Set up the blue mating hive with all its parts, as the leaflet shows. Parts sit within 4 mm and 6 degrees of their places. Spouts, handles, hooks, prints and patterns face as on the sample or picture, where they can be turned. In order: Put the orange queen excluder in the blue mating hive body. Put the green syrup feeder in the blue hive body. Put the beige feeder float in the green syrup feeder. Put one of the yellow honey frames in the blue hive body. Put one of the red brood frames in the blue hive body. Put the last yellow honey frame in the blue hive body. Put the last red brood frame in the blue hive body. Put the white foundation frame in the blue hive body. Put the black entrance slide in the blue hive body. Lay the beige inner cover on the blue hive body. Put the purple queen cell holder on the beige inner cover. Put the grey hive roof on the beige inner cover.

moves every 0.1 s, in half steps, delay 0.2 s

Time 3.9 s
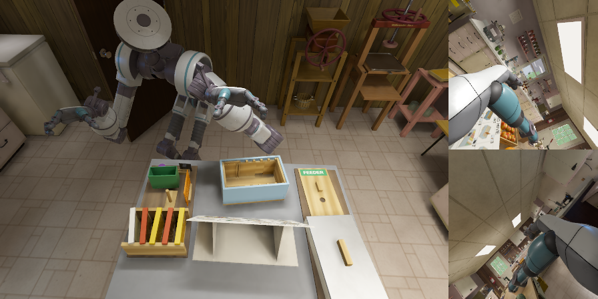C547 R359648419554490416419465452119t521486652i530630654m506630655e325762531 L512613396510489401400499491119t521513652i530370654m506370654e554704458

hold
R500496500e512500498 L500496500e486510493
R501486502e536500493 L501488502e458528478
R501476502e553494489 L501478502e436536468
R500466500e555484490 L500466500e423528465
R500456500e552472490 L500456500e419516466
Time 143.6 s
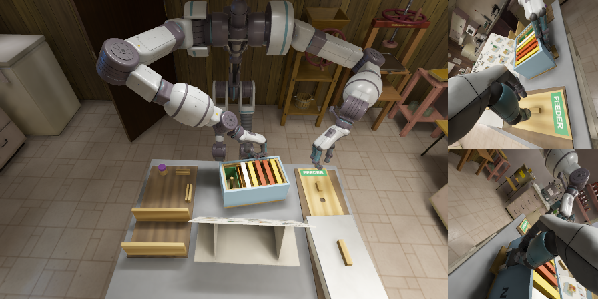C547 R538711432518593469598486517000t530543654i530577656m508542603e412595439 L608699418514597478588498548031t521468653i530416655m506416654e682647536

Rt501504500m500501500
Rt502506499i499495499m500500501
Rt502507499m500499502
hold
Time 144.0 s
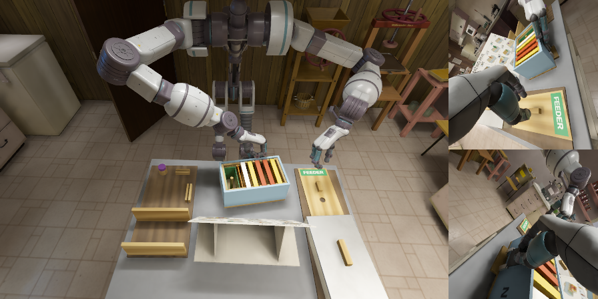C547 R538711432518593469598486517000t530542655i530576656m508543601e412595439 L608699418514597478588498548031t521468653i530416655m506416654e682647536

hold
R503506500500500503500t496500499
R506514500500500506500t495497499m500501501
R506522500501500507500t496496499
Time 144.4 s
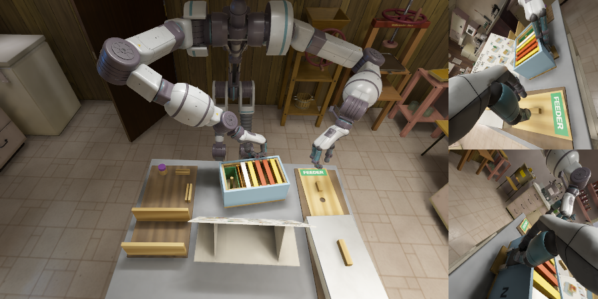C547 R538711432518593469598486517000t531543655i530577657m508542602e412595439 L608699418514596478588498548031t521468653i530416655m506416654e682647536

R504530499t499499499m500503504e527504488
R503532495500502503500t502504499m499503507e518514490
R501528492501500502500t502509498i499497499m499503506e506520495
R498516494e502512499
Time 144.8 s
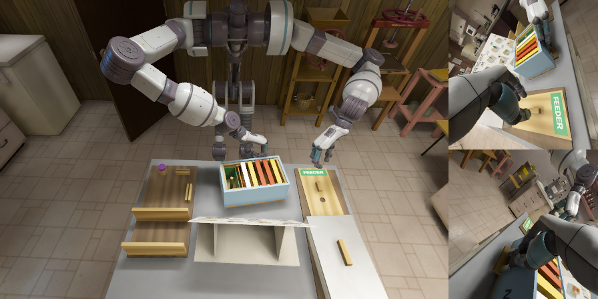C547 R539715433515594468598490517000t528538654i529574656m508542602e417595437 L608699419514596478588498548031t521468653i530416655m506416654e682647536

R499506496
Rt499505500m501497497
Rt500504501m502497497
Rt504493500i500504500m502497496
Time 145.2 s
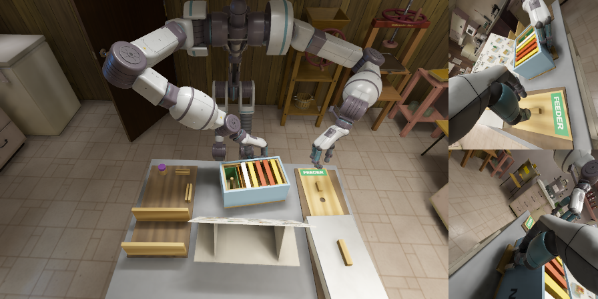C547 R539717433514594468598491517000t529541654i528575656m507544605e417597437 L608699418515596478588498548031t521468653i530416655m506416654e682647536

Rt505495499i499504500m501498497
Rt506497498i499504500
Rt502494499i500505500m498500500
Rt499491500i500506500m498501502
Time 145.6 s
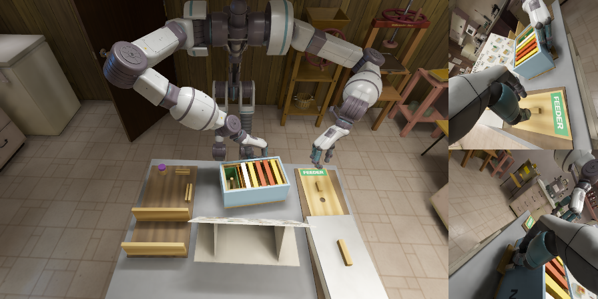C547 R539718433514594469598491517002t532537654i528578656m509541601e418597437 L608699418514597478588498548031t521468653i530416655m506416654e682647536

Rt497490500i500507500m498503504
Ri500505501m499503504
Rm500503504
Rm501502504
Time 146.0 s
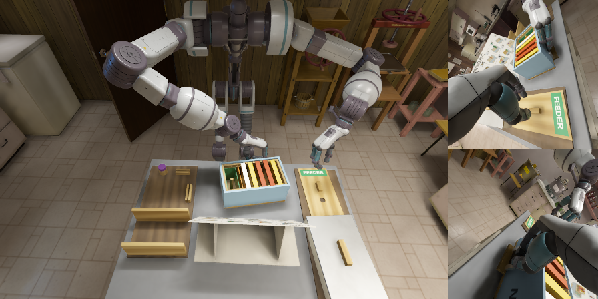C547 R539718433514594469598491517014t533529653i528585656m507541601e418596437 L608699418514596478588498548031t521468653i530416655m506416654e682647536

Rm502501503
Rm502500501
Rm501498498
Rm500497495
R500500500m499497495
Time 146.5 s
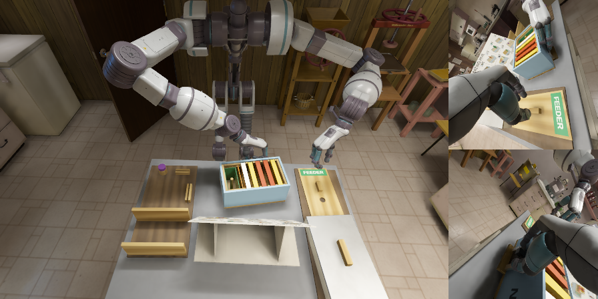C547 R539718433514594469598491517019t532526653i528588657m509543605e418597437 L608699418514597478588498548031t521468653i530416655m506416654e682647536

R500490500m498498495
R498478504m498500498
R499456514i500501499m499501501
R495438525t499499500i501503499m501502503
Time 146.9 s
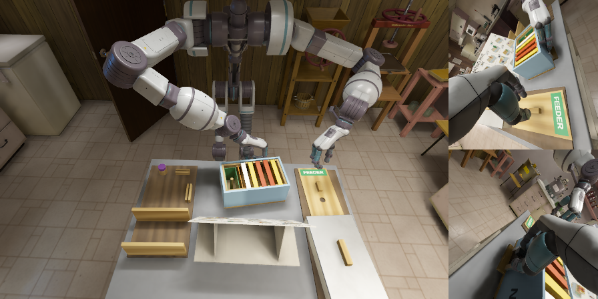C547 R539717432514594469598491517018t532526653i528588657m508540600e418596437 L608699418514597478588498548031t521468653i530416655m506416654e682647536

R492418533500502500500i501504499m501501503
R479414537t498499500i501504499
R448438526501506502500i501502499
R414472510500512503500i501500499e428460551
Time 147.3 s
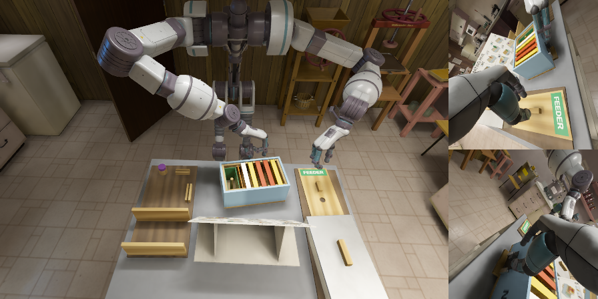C547 R538705437514594469598491516020t531526653i529590656m508542601e415584440 L608699418514597478588498548031t521468653i530416655m506416654e682647536

R397498499500516503500t499500501e413484555
R391508492501516502500 L499498498500500500500
R393514491503516503500
R394514490501516504500 L500500500
